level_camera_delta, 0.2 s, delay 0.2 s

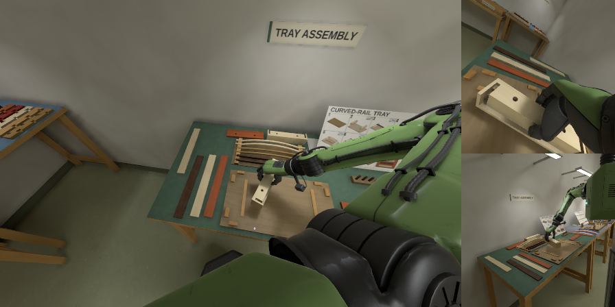R 160 599 326, -2 100 1, -86 -3 52, 35, tips 15 22 124, 24 72 125, 6 72 125, -10 38 59. Base. Head -23 52. Camera 701, 0 78 62, 100 0 0

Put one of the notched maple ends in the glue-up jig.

R500500500500500500485t502528492i498485497m499485495r500500500 B459496619
